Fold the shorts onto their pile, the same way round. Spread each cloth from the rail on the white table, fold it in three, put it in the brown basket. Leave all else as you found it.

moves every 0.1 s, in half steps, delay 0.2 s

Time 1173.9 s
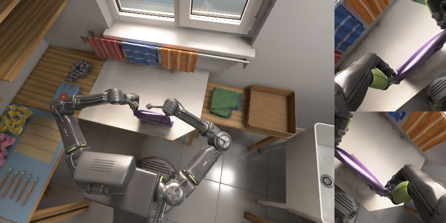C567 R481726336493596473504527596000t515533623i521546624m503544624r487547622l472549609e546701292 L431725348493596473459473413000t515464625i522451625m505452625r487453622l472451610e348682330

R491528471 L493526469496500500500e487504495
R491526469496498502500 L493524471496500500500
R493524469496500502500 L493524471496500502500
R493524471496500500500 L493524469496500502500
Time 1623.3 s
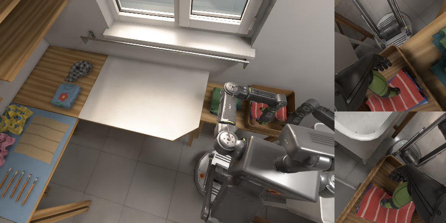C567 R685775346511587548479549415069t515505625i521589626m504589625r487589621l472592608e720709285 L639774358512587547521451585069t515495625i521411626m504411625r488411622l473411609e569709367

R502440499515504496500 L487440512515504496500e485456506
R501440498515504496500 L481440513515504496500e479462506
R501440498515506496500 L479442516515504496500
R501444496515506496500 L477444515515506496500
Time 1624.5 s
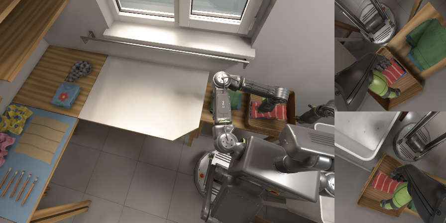C567 R688739343526566570477575438070t515504624i521589625m504589625r487590621l472592608e727695272 L624738366526567570523425562070t515496624i521411625m504410625r488411622l472408608e549687368

R501478487506504498500 L478480504506502498500
R498488492 L488490501502502499500
hold
L498498499
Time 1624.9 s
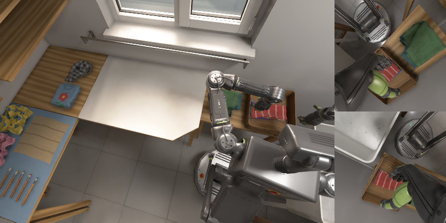C567 R688733339529562573477579443070t515504624i521589625m504589625r487590621l472592608e728693269 L618733367529562573523421557070t515496624i521411625m504410625r488411622l472408608e543685368

hold
hold
hold
hold
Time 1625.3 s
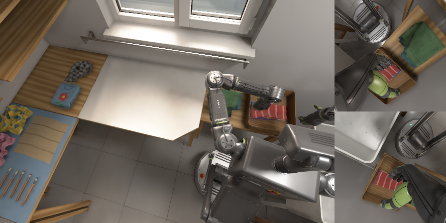C567 R688733339529562573477578443070t515504624i521589625m504589625r487590621l472592608e728693270 L618733367529562573523422558070t515496624i521411625m504410625r488411622l472408608e543685368

hold
hold
hold
hold
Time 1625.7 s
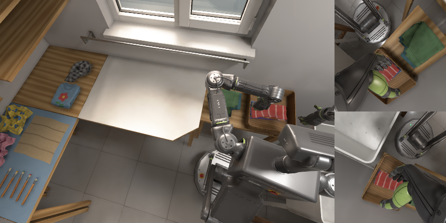C567 R688733339529562573477578443070t515504624i521589625m504589625r487590621l472592608e728693270 L618733367529562573523422558070t515496624i521411625m504410625r488411622l472408608e543685368

done
